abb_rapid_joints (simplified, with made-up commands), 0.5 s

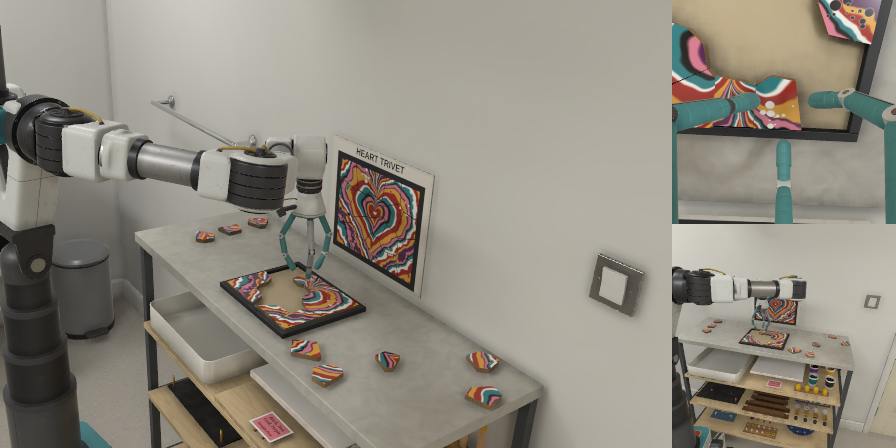R joints 88 68 -96 114 84 -81 -8, 520 -364 40, 1 0 -100, 58 81 1, 52, tips 0 -32 199, 28 16 199, -28 16 199. Torso joints 391. Base. Camera -549 -1445 792, 68 63 -38, 70 -72 6
MoveAbsJ [87.7,67.8,-96.2,113.9,84.2,-81.5,-7.7], v10, fine, tool0;
g_MoveTo 52.1;
Set_thumb [0.0,-32.5,199.0];
Set_index [28.3,16.3,199.4];
Set_middle [-28.0,16.0,199.0];
Set_torso [390.6];
Set_base [0.0,0.0,0.0];

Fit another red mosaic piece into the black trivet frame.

MoveAbsJ [89.4,52.7,-96.9,114.3,85.1,-82.4,-17.1], v300, fine, tool0;
g_MoveTo 52.6;
Set_thumb [0.0,-32.6,199.0];
Set_index [28.2,16.3,199.4];
Set_middle [-28.3,16.2,199.0];
Set_torso [388.1];
Set_base [0.0,-0.1,0.0];
